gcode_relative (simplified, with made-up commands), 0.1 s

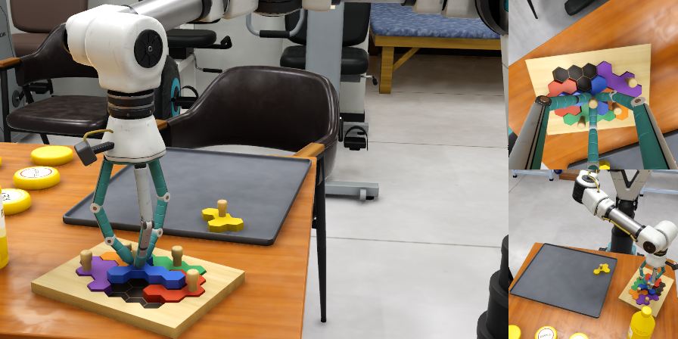R 582 176 47, 0 -1 -100, 55 -83 1, 8, tips 0 -10 199, 8 5 199, -10 5 199. Camera 291 1029 478, 14 -94 -32, -99 -16 1

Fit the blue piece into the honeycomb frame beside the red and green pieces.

G91 G1 X0.2 Y-0.3 Z-2.4 A0.0 B0.0 C0.0 S0.0
